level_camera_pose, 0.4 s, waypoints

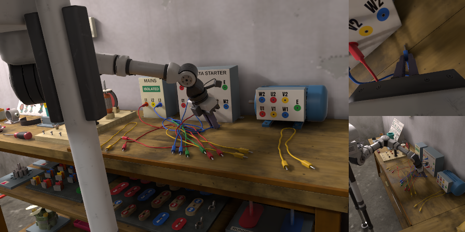R 113 327 1027, 36 90 25, 55 1 -84, 10. Base. Camera 343, -3 26 96, 99 11 0
R528582507536590525555501416010 B500500500

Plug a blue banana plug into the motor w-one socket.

R528570506529590533574501433000
